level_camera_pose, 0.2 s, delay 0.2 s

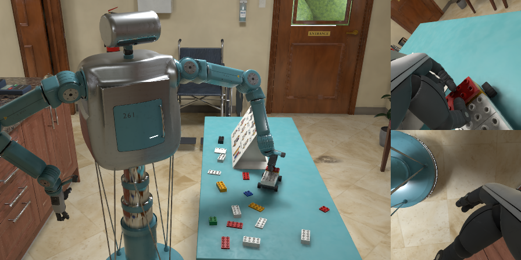R -548 943 1375, 3 55 83, -9 83 -55, 96, tips 15 -12 123, 21 106 124, 4 106 125. L 369 931 1640, 2 100 0, -42 1 -91, 8, tips 18 -31 105, 18 -63 107, 6 -45 63. Base. Camera 1707, 0 40 92, 100 0 0
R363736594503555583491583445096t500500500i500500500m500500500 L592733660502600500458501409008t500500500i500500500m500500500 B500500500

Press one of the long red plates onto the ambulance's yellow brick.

R363735594503555583491583445096 L593734661502600500458501409000t500493497i502510497m500500499
